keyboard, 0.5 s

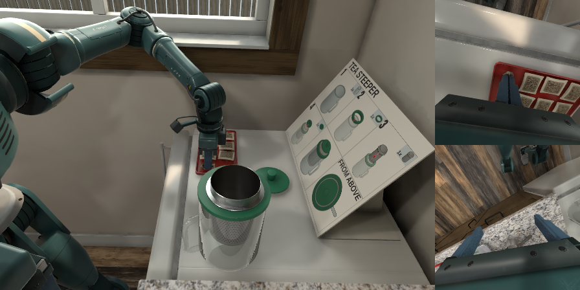R -179 342 100, 0 100 0, 29 0 96, 110. L -6 573 665, 0 100 -1, 3 1 100, 1. Base. Camera 592, 2 61 80, 100 -4 0

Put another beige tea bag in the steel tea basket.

L> d3 r48 s16 x1
